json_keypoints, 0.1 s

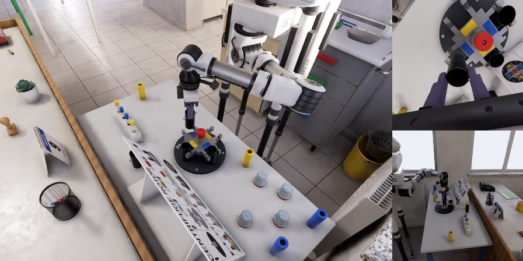R 569 -8 178, 0 0 -100, 66 75 0, 37. Base. Camera 1035 432 774, -51 -44 -74, -68 74 2
{"arm": {"points": [568.6, -8.3, 298.0, 550.1, -29.3, 177.9, 587.5, 13.3, 178.1]}, "base": [0.0, 0.0, 0.000]}

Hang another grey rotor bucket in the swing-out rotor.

{"arm": {"points": [569.0, -7.4, 283.0, 562.5, -14.8, 163.0, 575.7, 0.6, 163.0]}, "base": [-0.1, 0.2, 0.000]}
